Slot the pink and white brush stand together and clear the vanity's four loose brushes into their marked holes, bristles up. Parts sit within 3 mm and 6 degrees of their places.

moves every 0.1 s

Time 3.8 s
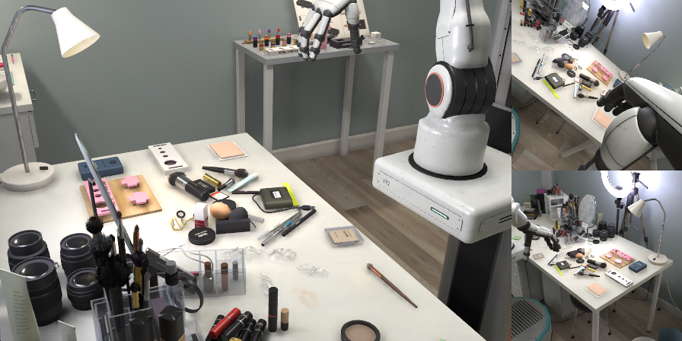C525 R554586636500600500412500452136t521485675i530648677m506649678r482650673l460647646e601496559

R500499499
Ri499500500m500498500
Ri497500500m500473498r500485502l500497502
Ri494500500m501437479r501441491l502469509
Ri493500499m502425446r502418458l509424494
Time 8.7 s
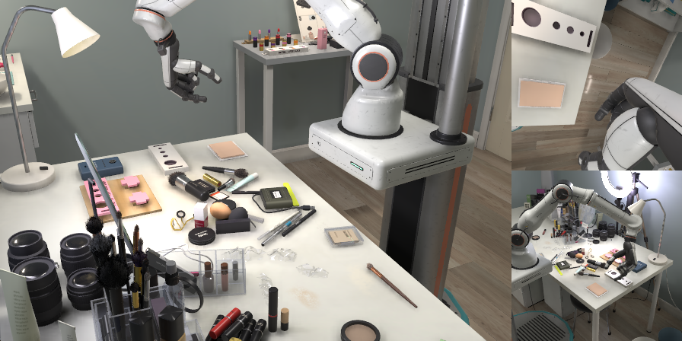C525 R461621657586547522448578536043t522522677i522611678m509562606r486557594l470555585e515517609

R472525474524506492500
R474519472525505494500
R474514469526504496500
R474509464526504499500
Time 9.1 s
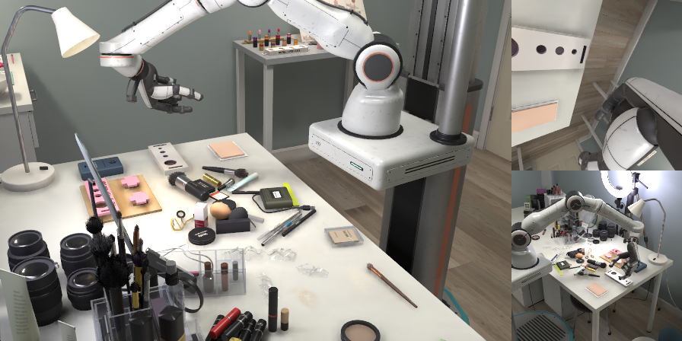C525 R449628646591531529458561567043t522522677i522612678m509562606r486557594l470555585e498536600

R475508459525504501500
R476507455523503505500
R478507452519503508500
R480507451515502511500
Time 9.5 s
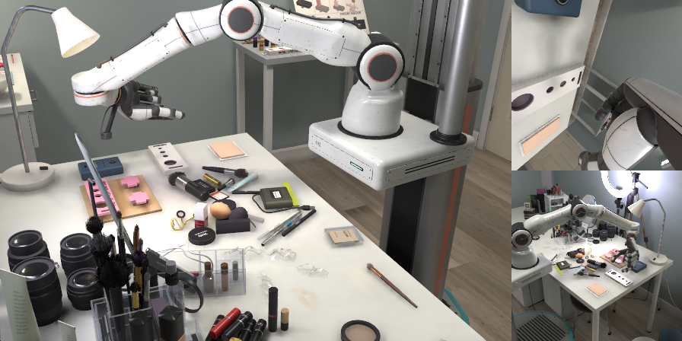C525 R437631626589531534457532585043t522522677i522612678m509562606r486557594l470555585e490552586

R481508452511502513500
R481509453508501516500
R481510454505501517500
R480510454501501518500
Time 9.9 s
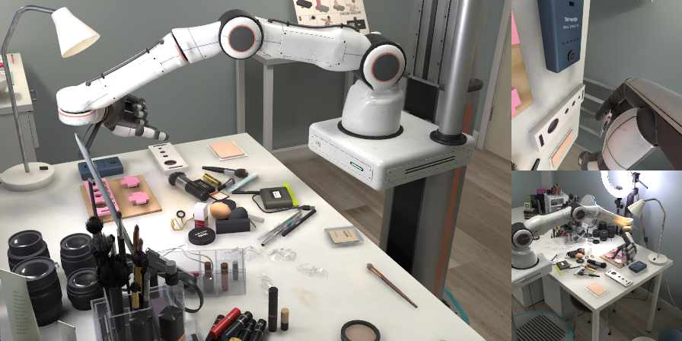C525 R427637606580547537453511588043t522522677i522612678m509562606r486557594l470555585e489561574

R480511454499500518500
R480511455497500518500
R481512456495500519500
R482513459494500518500
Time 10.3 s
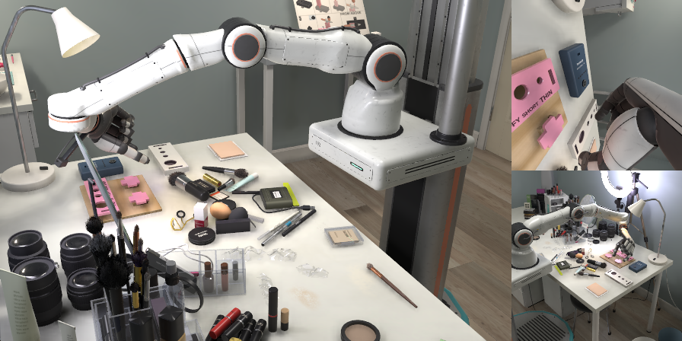C525 R417643586564569535451501587043t522522677i522612678m509562606r486557594l470555585e490563565

R484515463494501515500
R489515474495501510500
R494514486496500506500
R498508495497500503500
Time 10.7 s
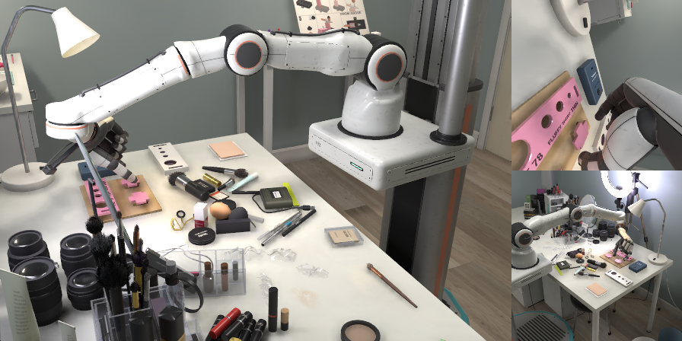C525 R413649576555577531452499588043t522522677i522612678m509562606r486557594l470555585e491566561

hold
R501499501499500501500
hold
hold
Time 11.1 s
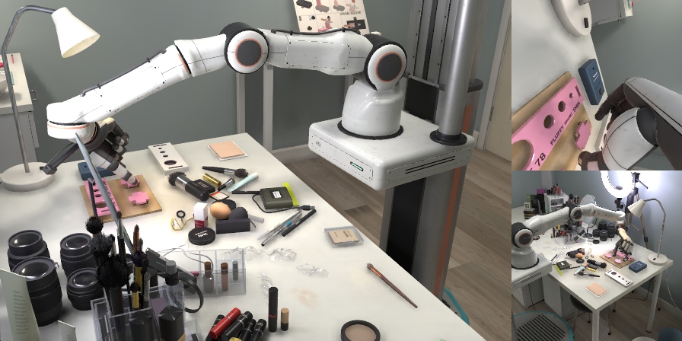C525 R412650576554579530452500588043t522522677i522612678m509562606r486557594l470555585e491565561

hold
hold
R501498501
hold
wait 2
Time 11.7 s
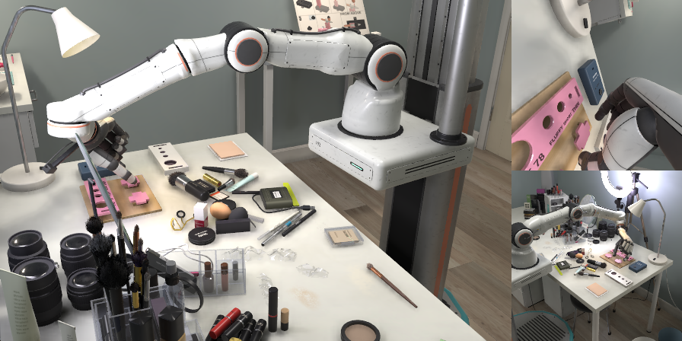C525 R412650576554579530452500588043t522522677i522612678m509562606r486557594l470555585e491565561

R501506501
R501513501
R501515501
R501511501
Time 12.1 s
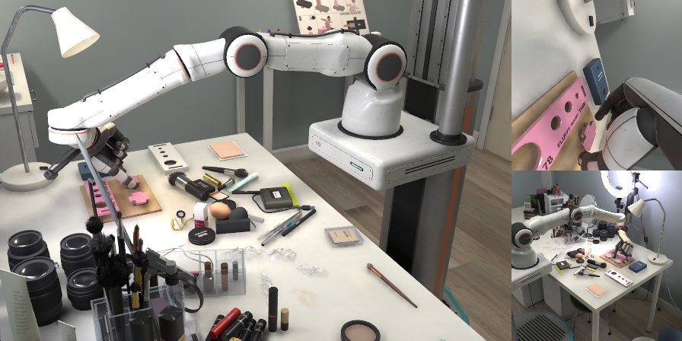C525 R412654576554579530452500588043t522522677i522612678m509562606r486557594l470555585e490568561

R501505501
hold
hold
Rt500504500i500498500
Rt500506500i500496500
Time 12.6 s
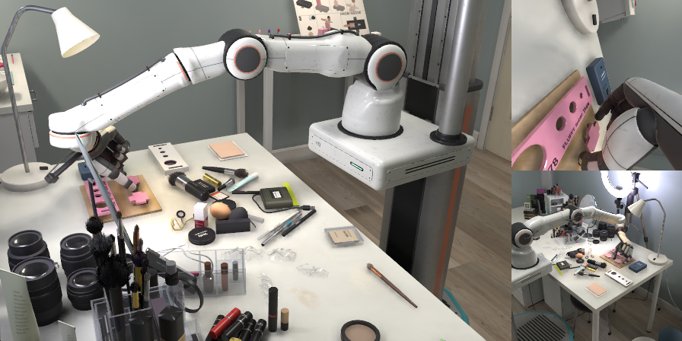C525 R412656576554579530452500588042t522523677i522611678m509562606r486557594l470555585e490569561

Rt500506500i500496500
Rt499505500i499496500
Rt499504500i499496500
Rt500504500i500496500
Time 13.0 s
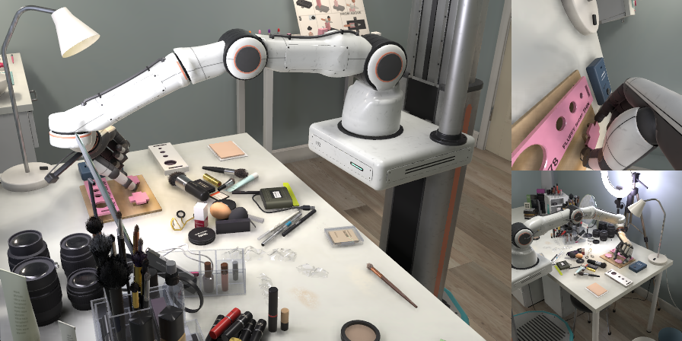C525 R412656576554579530452500588033t521530677i521606678m509562606r486557594l470555585e490569561

Rt500504500i500496500
Rt500502499i500498500m500500499r500500499l500500499
Rt501505499i501495500m500500496r500500496l501500496
Rm500499495
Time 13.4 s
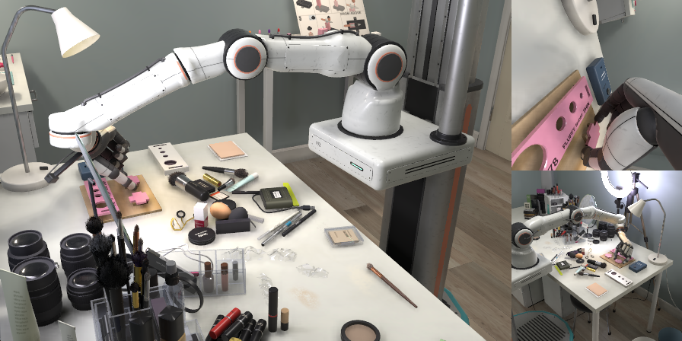C525 R412656576554579530452500588031t521531676i521605678m509562604r486557592l470556583e490569561

Rm500500495r500500496l501501496
Rt500506499i500494499m500500495r500500496l501501496
Rm500500496r500500496
R501497500m500500496r500501496l500501497
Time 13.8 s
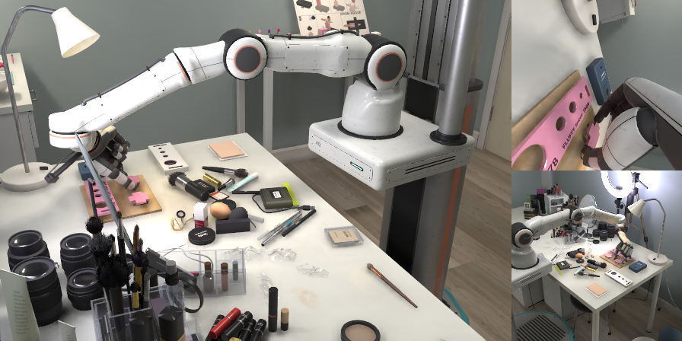C525 R412656576554579530452500588030t521531676i521605678m509561597r486557587l470557578e490569561

R501494500
R501490500m500501497r499501498l500501498
R501489501m500502498r499502498
R501491501
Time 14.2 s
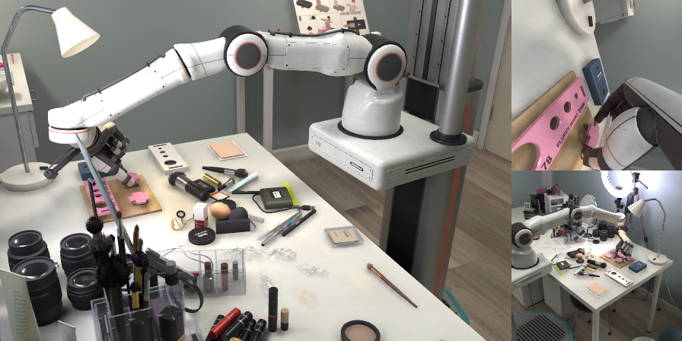C525 R412654576554579530452500588031t521531676i521605678m509562594r486558584l470558576e491567561

hold
hold
R501500500
R501498500
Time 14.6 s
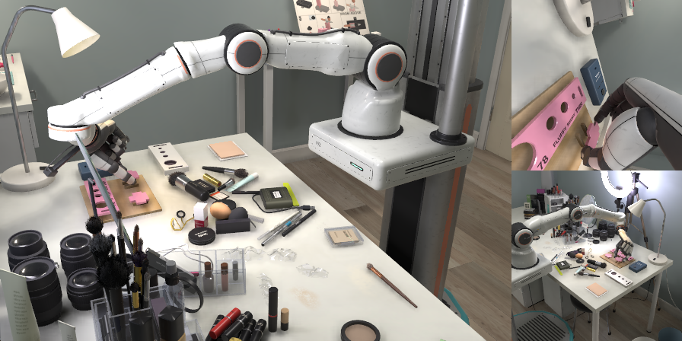C525 R412652576554579530452500588031t521531676i521605678m509563593r486559583l469558575e491566561

R499489503499498501500
R496479507499495502500
R493473515499491505500
R492474520497488508500
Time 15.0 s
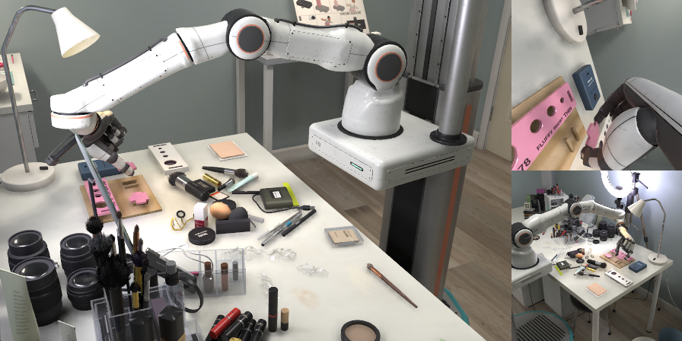C525 R410646580549581533445499584031t521531676i521605678m509563593r486559583l469558575e493555563

R492476523495486510500
R494481523494485512500
R496486523491484514500
R498490523489484515500
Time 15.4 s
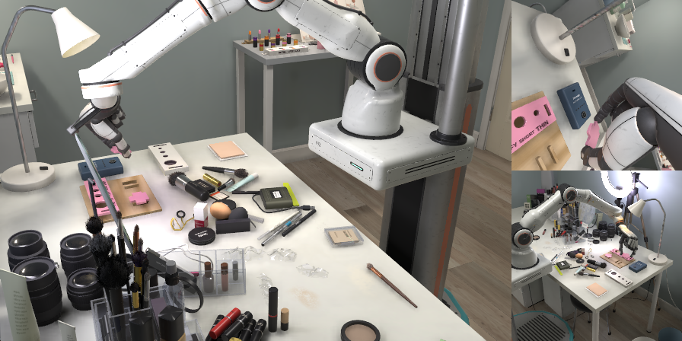C525 R406638590527590534428496570031t521531676i521605678m509563593r486559583l469558575e503530571

R498492525488485516500
R496493527487485516500
R494493529486484515500
R493494530486483514500
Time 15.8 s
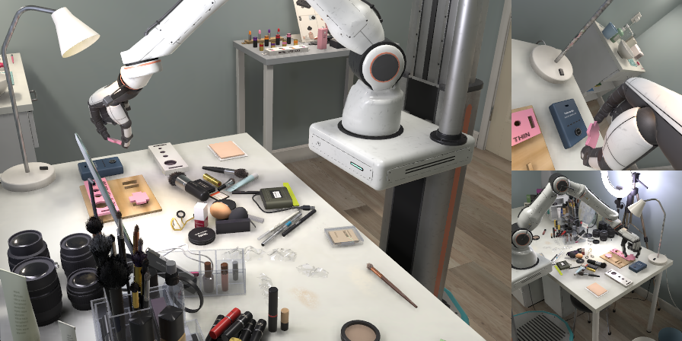C525 R402636600500598520415490552031t521531676i521605678m509563593r486559583l469558575e515514583

R494496530486482511500
R497497530487482508500
R501497530486482505500
R508498531485481502500
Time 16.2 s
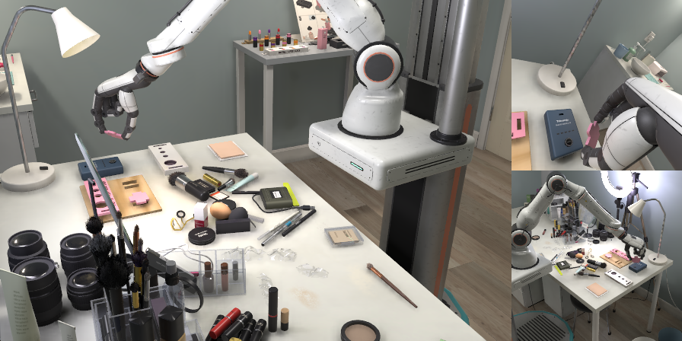C525 R400635610486599501407487533031t521531676i521605678m509563593r486559583l469558575e520510596

R512497532485481500500
R516498532484481497500
R517498530483482496500
R517500530481483495500
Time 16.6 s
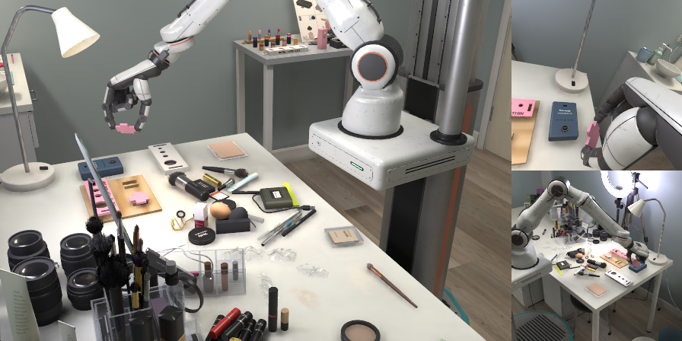C525 R407634622493596472400494504031t521531676i521605678m509563593r486559583l469558575e520514612

R515502528480485495500
R513504527479486496500
R511506526478487496500
R512510525479487497500
